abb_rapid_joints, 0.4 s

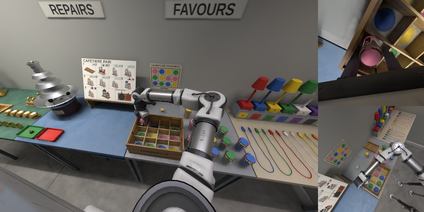R joints 17 99 -101 102 -83 77 119, 665 276 847, -1 0 -100, -58 -82 1, 54. Torso joints 615. Base. Camera 249 26 1413, 70 23 -67, 31 -95 0
MoveAbsJ [16.5,99.1,-101.3,101.5,-82.7,77.5,118.6], vmax, fine, tool0;
g_MoveTo 53.6;
Set_torso [615.0];
Set_base [0.0,0.0,0.0];

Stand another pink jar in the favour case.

MoveAbsJ [20.4,103.6,-95.6,102.6,-77.4,81.9,114.3], vmax, fine, tool0;
g_MoveTo 56.6;
